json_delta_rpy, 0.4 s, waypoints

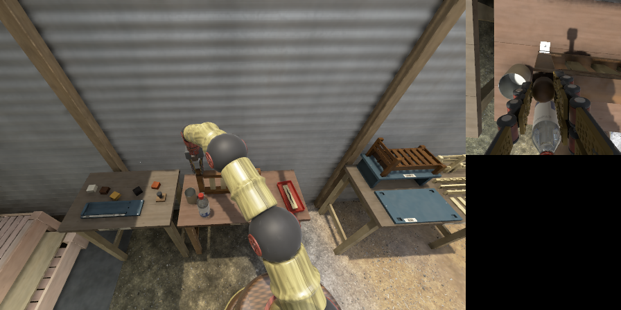R 752 274 238, 1 0 -100, 5 -100 0, 26. Camera 60 182 1082, 67 -11 -73, -15 -99 0

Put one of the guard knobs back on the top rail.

{"arm": {"position": {"x": -0.9, "y": -0.1, "z": -2.1}, "rotation": {"roll": 0.3, "pitch": 0.5, "yaw": -46.8}, "grip": 0.13}}
